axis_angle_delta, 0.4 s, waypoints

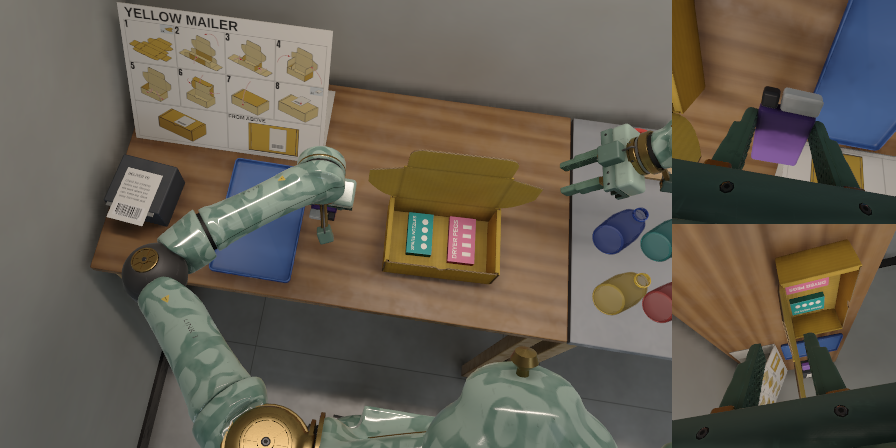R 601 -178 230, -3 62 -79, -100 -4 1, 38. L 528 249 134, 21 1 -98, 2 100 1, 50. Base. Camera 87 168 1179, 36 5 -93, 15 -99 1

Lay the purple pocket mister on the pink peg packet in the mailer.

right position: 0.0 0.0 0.0
left position: -2.5 -14.6 -0.5; rotation: -0.13 -0.09 0.99 2.5; gripper: 4.8
base: 0.0 0.0 0.0
